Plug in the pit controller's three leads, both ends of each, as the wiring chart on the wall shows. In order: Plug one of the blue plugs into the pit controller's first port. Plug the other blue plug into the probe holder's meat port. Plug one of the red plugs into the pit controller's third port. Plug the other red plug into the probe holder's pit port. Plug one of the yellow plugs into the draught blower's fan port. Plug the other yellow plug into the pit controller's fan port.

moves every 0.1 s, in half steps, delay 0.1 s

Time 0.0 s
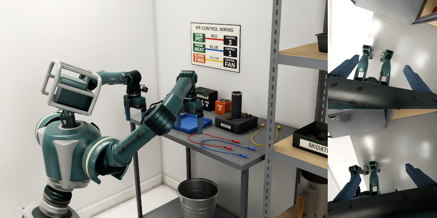C518 R519633588499600500569501428110e494595519 L460642641499600500570501428110e399599681

hold
R500498500 L500498500
R500490500e500490500 L500490500e500490500
R500478500e500478500 L500480500e500478500
R500470500e500468500 L500470500e500468500
R500462500e500462500 L500462500e500462500
R500452500e498456501 L500452500e500458500
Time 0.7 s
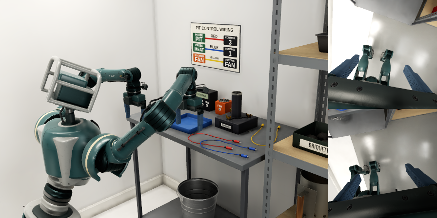C518 R520629588499600500569501428110e494591520 L460638641499600500570501428110e399595681

R500448500e499456503 L500448500e501456497
R500454500e498458501 L500454500e499458498
R500462500e500460500 L500460500e500460500
R500462500e500460500 L500462500e500460500
R500458500e500460500 L500460500e500460500
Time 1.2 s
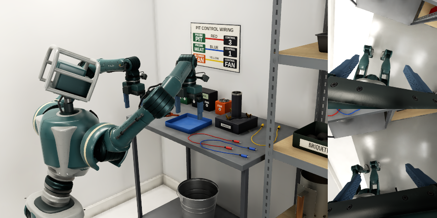C518 R520616588499600500569501428110e494579520 L460625641499600500570501428110e399583681

R500460500e500460500 L500460500e500460500
R500460500e500460500 L500460500e500460500
R500462500e500460500 L500460500e500460500
R500464500e500460500 L500462500e500460500
R500462500e500460500 L500460500e500460500
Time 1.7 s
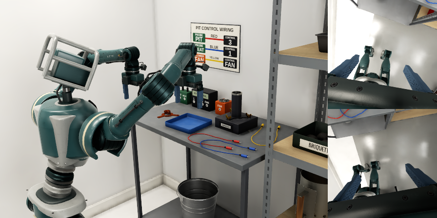C518 R520605588499600500569501428110e494568520 L460614641499600500570501428110e399572681

R500460500e500460500 L500462500e500460500
R500458500e500460500 L500460500e500460500
R500458500e500460500 L500460500e500460500
R500460500e500460500 L500460500e500460500
R500462500e500460500 L500460500e500460500
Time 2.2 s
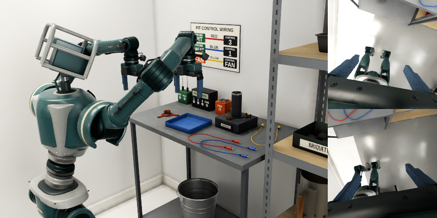C518 R520594588499600500569501428110e494557520 L460603641499600500570501428110e399561681

R500464500e502462499 L500464500e501462502
R500460500e500460500 L500460500e501460502
R500460500e500458500 L500460500e500460500
R500458500e500460500 L500458500e500458500
R500462500e502460499 L500462500e500460500
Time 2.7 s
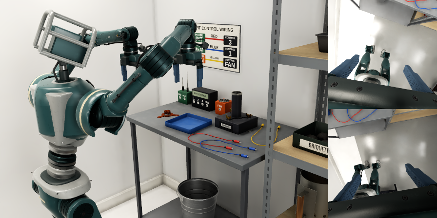C518 R520583588499600500569501428110e494546520 L460592641499600500570501428110e399550681

R500470500e503462498 L500470500e499462503
R500482500e502474496 L500482500e499474503
R500492500
hold
hold
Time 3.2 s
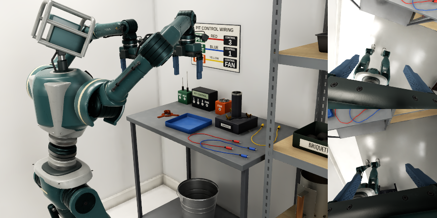C518 R519577588499600500569501428110e494538519 L460586641499600500570501428110e399542681

hold
hold
hold
B501502496
B504505489
B508509479
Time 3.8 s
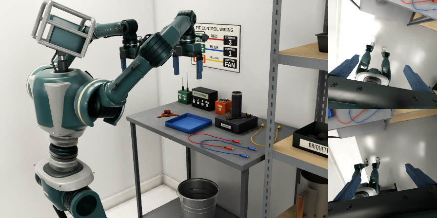C518 R519577587499600500569501427110e494538519 L461586641499600501569501428110e399542682

B512513470
B516516461
B519520453
B522523446
B524525439
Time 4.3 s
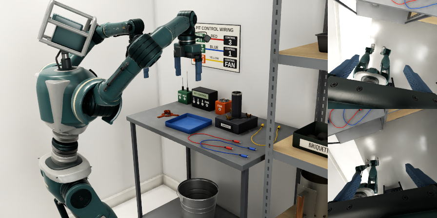C518 R519577582499600500558501418110e486538518 L469586642499600501558501419110e412542690

B527527432
B529529428
B531531425
B532532422
B533533419
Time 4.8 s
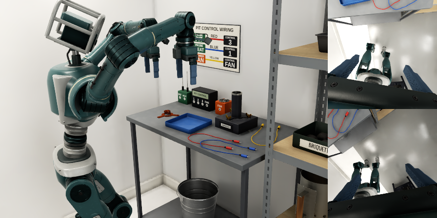C518 R517577570499600501534501406110e468538518 L484586643500600501535501406110e441542703

B533533419
B533533419
B532532422
B531530425
B529529428
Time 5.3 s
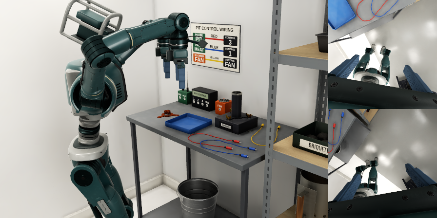C518 R511577559500600501504501400110e448538524 L501586638500600501505501400110e479542709

B527527433
B525525438
B522523446
B518520454
B515516461
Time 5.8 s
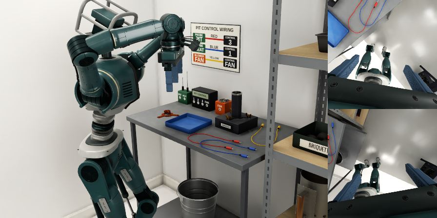C518 R504577552500600501481501402110e434538532 L513586631500600501481501402110e509542704

B512512470
B508509479
B504505488
hold
hold
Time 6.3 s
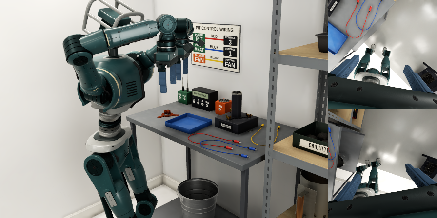C518 R501577550500600501472501404110e429538537 L517586627500600501473501404110e521542700

hold
hold
hold
hold
hold
L524510497
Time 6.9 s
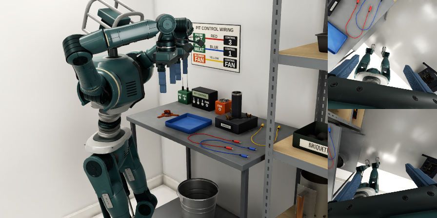C518 R501577550500600501472501404110e429538537 L517586627500600501473501404110e521542700

L554520496497502499484
L580534494496504498500
L595546493498508497462
L602556491499510494500e522538494
L600564492498512492460e519536493
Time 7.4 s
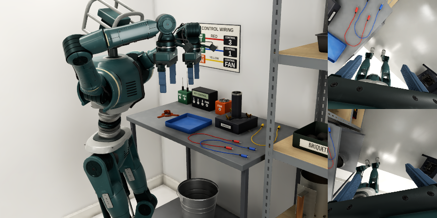C518 R501577550500600501472501404110e429538537 L532593626501600499470500405092e526549700

L596570494498514492467
L594576494497514490461
L588582492497514490500
L581586492495512491476
L575592493495512491500
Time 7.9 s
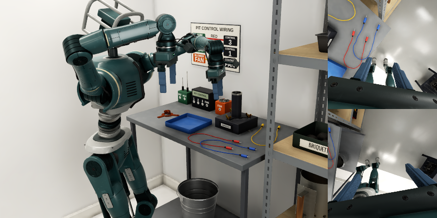C518 R501577550500600501472501404110e429538537 L558613625507600497458500409047e532561698

L570596493496514493500
L561602494496514493500
L555604495495514491500
L546608496495512491500
L536608495496512493500e503556489
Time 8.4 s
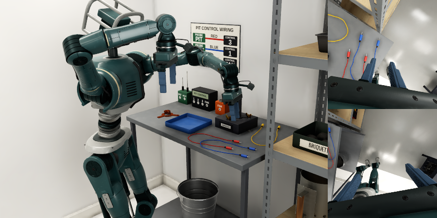C518 R501577550500600501472501404110e429538537 L576640624513599492447500415032e536578695

L525598495497508495500e500552488
L517584497498506497500e499544487
L509566499
L502546499497500499500
L500524500
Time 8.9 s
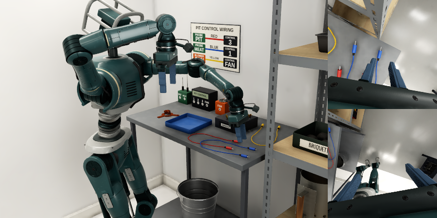C518 R501577550500600501472501404110e429538537 L583664623516598489441500419032e536591691

L500508500499500498500
hold
hold
L508518502
L515540505
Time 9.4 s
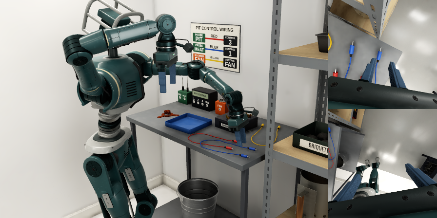C518 R501577550500600501472501404110e429538537 L582668623516598488441500419032e536593691

L512558505501502502500
L508562502
L504552500
L503538501
L500520500
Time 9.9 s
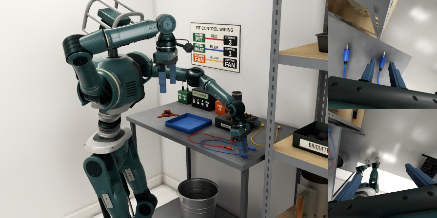C518 R501577550500600501472501404110e429538537 L585681624515598489440500420032e534602687

hold
L500500500499500498468
hold
hold
hold
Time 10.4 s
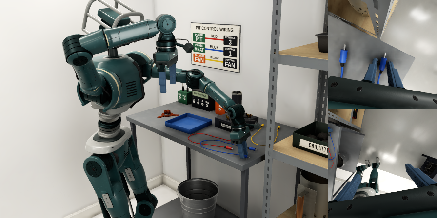C518 R501577550500600501472501404110e429538537 L585684624516598488440500420020e534603686

hold
hold
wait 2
L494478510
L485456525
L469446553501496502500
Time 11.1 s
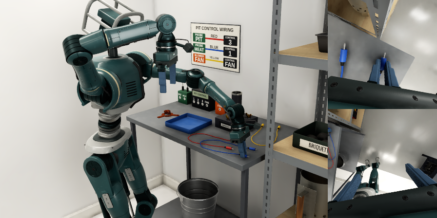C518 R501577549500600501472501404110e429538537 L584682625516598488440500420012e534602688

L455452578501492502500
L447460596501488502500
L444468605499482503500
L443476608499476503500
L445482611501472502500
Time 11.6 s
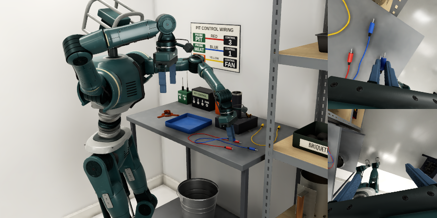C518 R501577550500600501472501404110e429538537 L573670646517598490448500414012e537588716

L447486615501470502500
L449488614501468502500e460480598
L451490615501468502500
L452492616501470502500
L454496615501470502500
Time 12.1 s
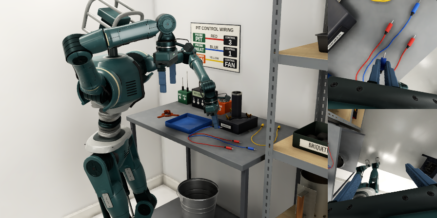C518 R501577550500600501472501404110e429538537 L558666676519598494474500403012e527582745

L456496614501470502500
L458496618503468501500
L458498618502468499500
L461498616500470500500
L463498619500470500500
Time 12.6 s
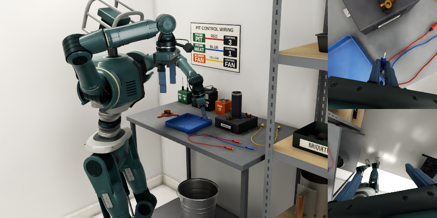C518 R501577550500600501472501404110e429538537 L546664707520598500503500400012e503586770

L466500620501470502500
L466502620503470501500
L469502620502470499500e380532522
L470502622502470499500e386530511
L473504620500468500500e406520502
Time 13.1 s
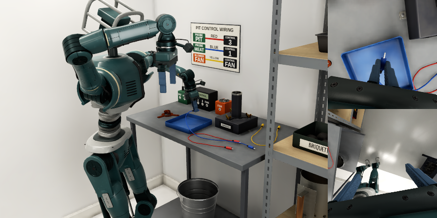C518 R501577550500600501472501404110e429538537 L536664740519598506530500405012e469594782

L476504621500468500500e424510496
L479506622501470502500e434512495
L483506624502472499500e449510493
L489508623502478499500e466508494
L492510621502482499500e482502497
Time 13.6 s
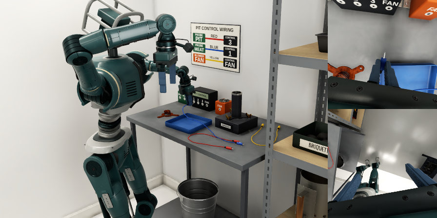C518 R501577550500600501472501404110e429538537 L529666773516598511556500417012e448599782

L499512609500488500500e500500500
L505514595501492502500e513502502
L514514571
L517512545
L514506524502500499500
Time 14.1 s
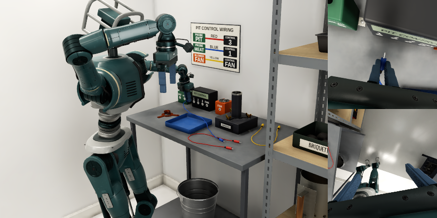C518 R501577550500600501472501404110e429538537 L529669800514598512564500423012e449599782

hold
hold
hold
L500508504
L499514510501500497500
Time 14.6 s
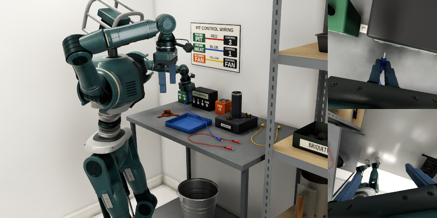C518 R501577550500600501472501404110e429538537 L530670803515598513564500423012e451599782

L498516513
L498516513
L501514513
L504512514502498499500
L507508512
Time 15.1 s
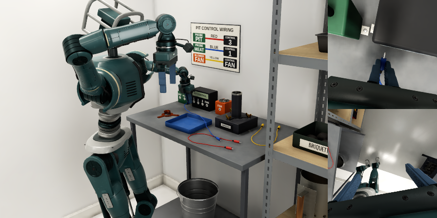C518 R501577550500600501472501404110e429538537 L530674806516598513564500423012e452599782

L510502508e509510499
L511498507e509508499
L510500508e510498501
L511500510e513494502
L512500512e512502500
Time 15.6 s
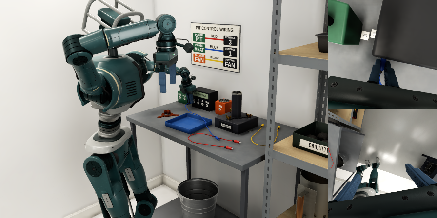C518 R501577550500600501472501404110e429538537 L532675808516598514565500424012e455600782

L512498509e507498500
Le500496500
hold
hold
L510496506
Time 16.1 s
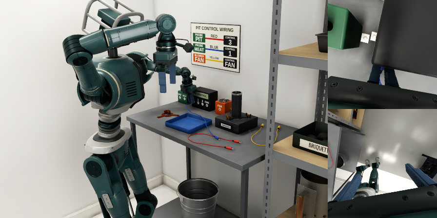C518 R501577550500600501472501404110e429538537 L533675810515598514565500424012e456599783

L515496510
L519496512
L521496516
L521496516
hold
